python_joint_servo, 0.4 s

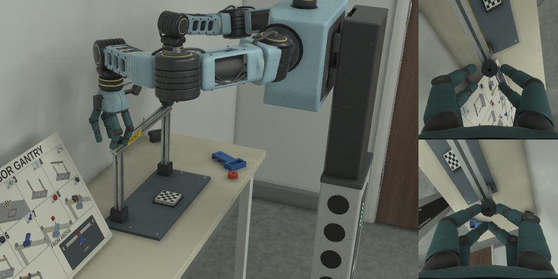R joints 72 23 -75 103 75 -101 102, 422 -29 247, 1 0 -100, 90 -43 0, 20, tips 18 -17 130, 19 19 130, -19 4 131, -19 -5 130. L joints 98 69 -103 111 -90 83 -163, 441 304 248, 0 0 -100, -91 42 0, 39, tips 19 28 131, 19 -27 131, -19 -27 131, -19 27 131. Torso joints 755. Base. Camera -283 1666 924, 30 -87 -40, -94 -34 4
right.servo_j([1.255, 0.396, -1.313, 1.801, 1.306, -1.756, 1.781])
right.gripper.move(0.020)
right.move_thumb(0.018, -0.017, 0.130)
right.move_index(0.019, 0.019, 0.130)
right.move_middle(-0.019, 0.004, 0.131)
right.move_ring(-0.019, -0.005, 0.130)
left.servo_j([1.708, 1.207, -1.801, 1.942, -1.565, 1.456, -2.847])
left.gripper.move(0.039)
left.move_thumb(0.019, 0.028, 0.131)
left.move_index(0.019, -0.027, 0.131)
left.move_middle(-0.019, -0.027, 0.131)
left.move_ring(-0.019, 0.027, 0.131)
torso.move(0.755)
base.move(0.000, 0.000, 0.000)

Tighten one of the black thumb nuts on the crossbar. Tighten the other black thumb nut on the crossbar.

right.servo_j([1.255, 0.398, -1.311, 1.802, 1.307, -1.756, 1.787])
right.gripper.move(0.005)
right.move_thumb(0.019, 0.012, 0.114)
right.move_index(0.017, -0.025, 0.097)
right.move_middle(-0.019, -0.038, 0.091)
right.move_ring(-0.019, 0.037, 0.092)
left.servo_j([1.706, 1.218, -1.798, 1.961, -1.575, 1.460, -2.679])
left.gripper.move(0.038)
left.move_thumb(0.019, 0.027, 0.131)
left.move_middle(-0.019, -0.028, 0.131)
